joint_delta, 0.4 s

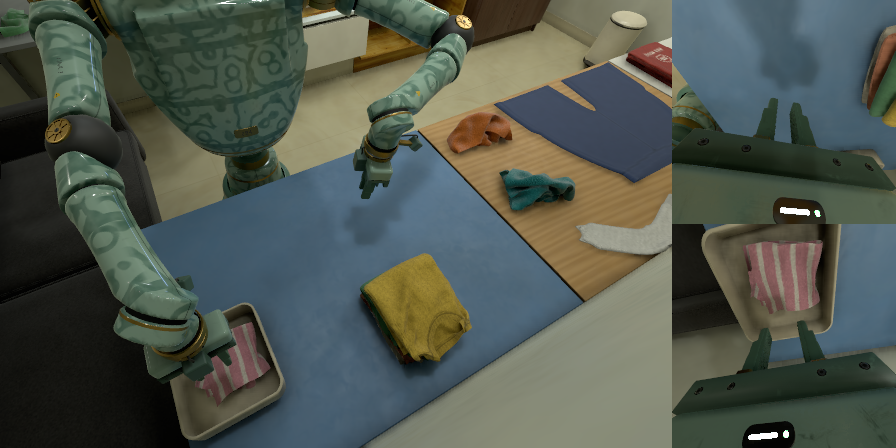R joints 81 6 -74 25 97 -92 37, 660 -179 145, 11 1 -99, -16 99 -1, 37. L joints 67 56 -77 116 107 -98 -17, 393 223 142, -4 -13 -99, 96 -27 0, 19. Torso joints 382. Base. Camera 837 -35 746, -52 22 -83, 36 93 2

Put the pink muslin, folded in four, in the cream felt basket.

R482541502568481508378500 B500500500
